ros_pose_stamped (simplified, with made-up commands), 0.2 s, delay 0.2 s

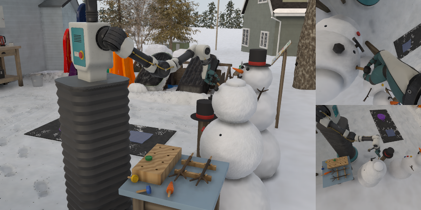R 678 -308 1066, 69 -44 -57, -28 57 -77, 12, tips 15 30 124, 15 68 125, 6 45 63, -10 43 56, -22 42 51. Base. Camera -805 -1447 1451, 63 72 -28, 75 -66 0
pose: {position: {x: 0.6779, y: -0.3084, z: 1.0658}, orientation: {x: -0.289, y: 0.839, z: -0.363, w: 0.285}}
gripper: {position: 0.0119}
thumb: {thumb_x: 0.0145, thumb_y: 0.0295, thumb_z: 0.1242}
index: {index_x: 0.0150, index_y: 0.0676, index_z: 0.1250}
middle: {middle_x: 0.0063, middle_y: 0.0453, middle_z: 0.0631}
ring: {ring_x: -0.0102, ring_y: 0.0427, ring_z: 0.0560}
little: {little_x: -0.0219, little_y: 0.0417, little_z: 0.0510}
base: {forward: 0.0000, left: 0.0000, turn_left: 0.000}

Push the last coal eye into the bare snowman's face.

pose: {position: {x: 0.6787, y: -0.3171, z: 1.0585}, orientation: {x: -0.289, y: 0.839, z: -0.363, w: 0.285}}
gripper: {position: 0.0000}
thumb: {thumb_x: 0.0167, thumb_y: 0.0460, thumb_z: 0.1194}
index: {index_x: 0.0173, index_y: 0.0516, index_z: 0.1204}
middle: {middle_x: 0.0063, middle_y: 0.0445, middle_z: 0.0637}
ring: {ring_x: -0.0105, ring_y: 0.0422, ring_z: 0.0558}
little: {little_x: -0.0215, little_y: 0.0417, little_z: 0.0509}
base: {forward: 0.0000, left: -0.0001, turn_left: 0.000}
